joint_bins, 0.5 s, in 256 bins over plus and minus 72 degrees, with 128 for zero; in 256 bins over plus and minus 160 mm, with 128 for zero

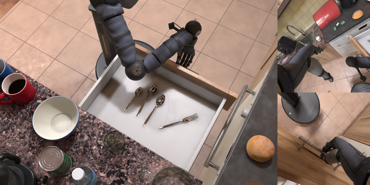R joints 45 34 -57 109 50 -116 -25, 418 -219 903, -8 -76 -64, 7 64 -77, 1, tips 15 42 123, 20 58 125, 4 58 125, -12 61 122, -28 60 110. L joints 131 10 -82 93 -85 98 -97, 438 -53 1331, 0 0 -100, -100 0 0, 96, tips 15 12 123, 21 -106 124, 4 -106 125, -13 -107 122, -28 -104 102. Torso joints 738. Camera 563 -900 2063, -20 37 -91, 91 42 -3

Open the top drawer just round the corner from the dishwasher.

128 128 128 128 128 128 128 40 126 107 134 128 142 131 128 137 130 128 136 129 127 135 129 128 128 128 128 128 128 128 255 128 128 128 128 128 128 128 128 128 128 128 128 128 128 128 128
